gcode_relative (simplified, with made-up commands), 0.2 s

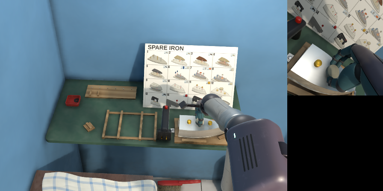R 424 -240 924, 0 0 -100, 71 -70 0, 29, tips 15 24 124, 24 67 125, 6 68 125, -10 42 56, -22 42 51. Base. Camera -202 623 2014, 56 -48 -67, -66 -75 0

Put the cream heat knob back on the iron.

G91 G1 X0.0 Y-0.4 Z-1.9 A0.0 B0.0 C0.0 S14.1
